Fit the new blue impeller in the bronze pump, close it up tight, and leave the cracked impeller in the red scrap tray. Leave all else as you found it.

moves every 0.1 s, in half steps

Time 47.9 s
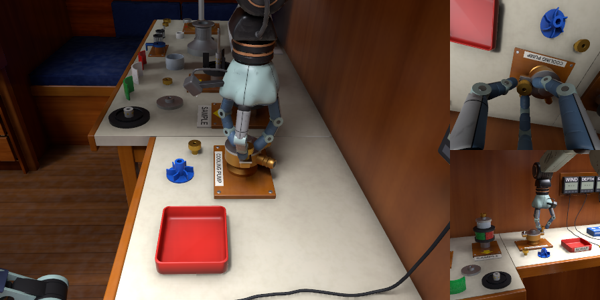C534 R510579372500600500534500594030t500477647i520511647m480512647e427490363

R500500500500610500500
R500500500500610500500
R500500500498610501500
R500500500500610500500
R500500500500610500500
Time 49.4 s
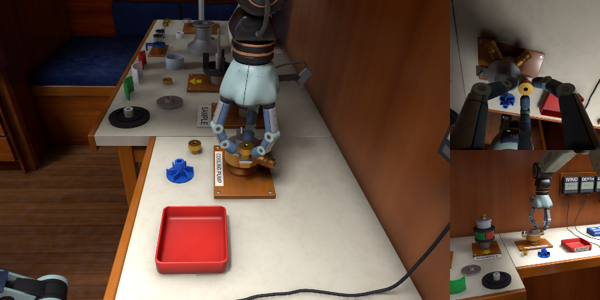C534 R510580372500600500465500406030t500477647i520511647m480512647e427490363

R500500500500608500500
R500500500500610500500
R500500500500602500500
R500500500500564500500
hold
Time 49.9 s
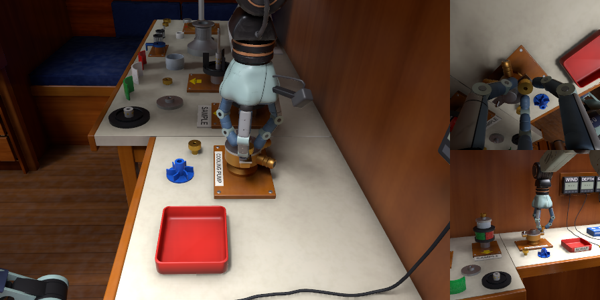C534 R510579372500600500405500468030t500477647i520511647m480512647e427489363

hold
hold
Rt500505500i495497500m504497500
hold
R500502500500498500500t500505500i495497500m504497500
R500502500500496500500t500500499i499500499m504498500
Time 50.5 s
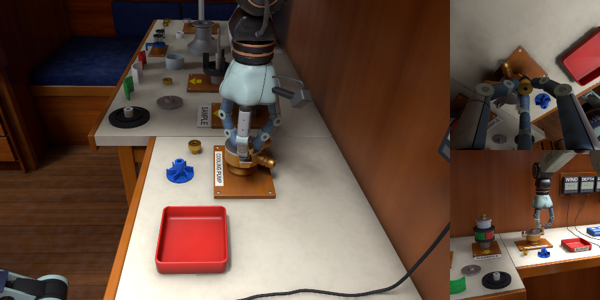C534 R510579372500600500405500469024t500480647i517510647m483510647e427490363

R500502500500488500500t500499500i500500499m505498500
R500502500500474500500t500503499i495497498m503499499
R500500500500442500500t500509497i489493495m508496495
R499500498500410500500i488492495m509495495
R500500500500394500500t500509496i487492494m511495494
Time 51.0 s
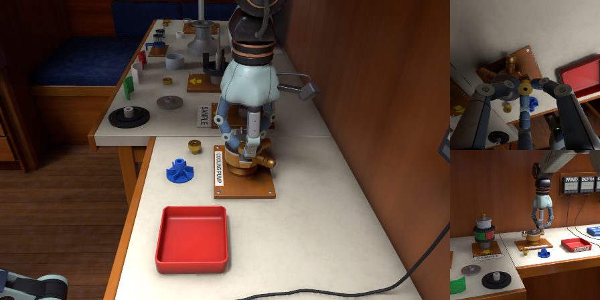C534 R510580372500600500421500439021t500481646i516510647m484508646e427489363

R500500500500392500500t500510496i486491493m513494494
R500500500500394500500t500511495i485490492m514494493
R500500500501392502500t500513495i484489491m516493492
R500500500501392502500t500513494i483488490m517492491
R500500500500392500500
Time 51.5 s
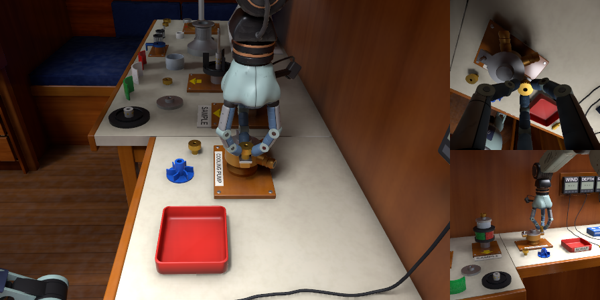C534 R510580372500600500521500402020t500482646i515510647m484508646e427490363

R500500500500392500500
R498500501501392502500
R500500500501392502500
R500500500501392502500
R498500501500390500500
